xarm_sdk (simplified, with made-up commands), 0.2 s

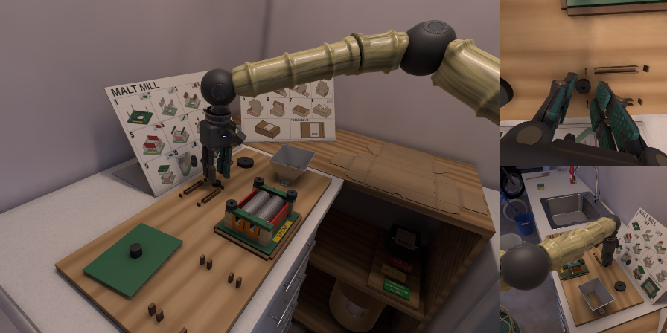R 889 -209 973, 0 0 -100, 37 93 0, 33. Base. Camera 519 312 1363, 40 -77 -50, -86 -50 9
arm.set_servo_cartesian([889.2, -208.7, 973.5, 179.9, -0.3, 158.5])
arm.set_gripper_position(247)
base.move(0.0, 0.0, 0.0)

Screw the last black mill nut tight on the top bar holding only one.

arm.set_servo_cartesian([888.4, -208.7, 962.5, 179.9, -0.2, 158.5])
arm.set_gripper_position(224)
base.move(0.1, 0.0, 0.0)
